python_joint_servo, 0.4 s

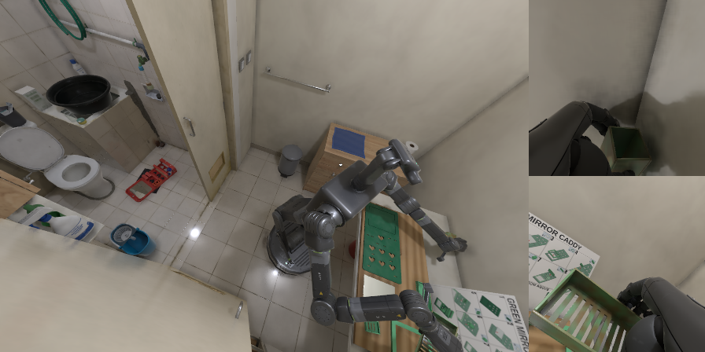R joints 53 28 -38 112 19 -80 38, 572 -122 1160, 46 6 -89, 88 14 46, 69, tips 16 2 125, 21 86 125, 4 86 125, -12 86 121, -28 89 109. L joints 48 33 -37 40 -17 -57 34, 590 601 894, -18 70 -70, -90 -40 -17, 42, tips 15 -18 124, 23 -75 125, 6 -76 125, -10 -40 60, -21 -40 55. Torso joints 390. Base. Camera 13 -583 1964, -38 38 -84, 60 80 9
right.servo_j([0.921, 0.486, -0.663, 1.957, 0.338, -1.398, 0.663])
right.gripper.move(0.069)
right.move_thumb(0.016, 0.002, 0.125)
right.move_index(0.021, 0.086, 0.125)
right.move_middle(0.004, 0.086, 0.125)
right.move_ring(-0.012, 0.086, 0.121)
right.move_little(-0.028, 0.089, 0.109)
left.servo_j([0.833, 0.573, -0.638, 0.706, -0.290, -0.991, 0.594])
left.gripper.move(0.042)
left.move_thumb(0.015, -0.018, 0.124)
left.move_index(0.023, -0.075, 0.125)
left.move_middle(0.006, -0.076, 0.125)
left.move_ring(-0.010, -0.040, 0.060)
left.move_little(-0.021, -0.040, 0.055)
torso.move(0.390)
base.move(0.000, 0.000, 0.000)

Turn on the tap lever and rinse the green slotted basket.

right.servo_j([0.922, 0.486, -0.662, 1.958, 0.339, -1.400, 0.662])
right.gripper.move(0.055)
right.move_thumb(0.015, 0.029, 0.123)
right.move_index(0.021, 0.072, 0.124)
right.move_middle(0.004, 0.080, 0.124)
right.move_ring(-0.012, 0.081, 0.121)
right.move_little(-0.028, 0.090, 0.109)
left.servo_j([0.678, 0.762, -0.565, 1.304, -0.063, -1.248, 0.480])
left.gripper.move(0.028)
left.move_thumb(0.018, -0.054, 0.112)
left.move_index(0.021, -0.056, 0.120)
left.move_middle(0.005, -0.057, 0.119)
left.move_ring(-0.010, -0.041, 0.057)
left.move_little(-0.021, -0.041, 0.053)
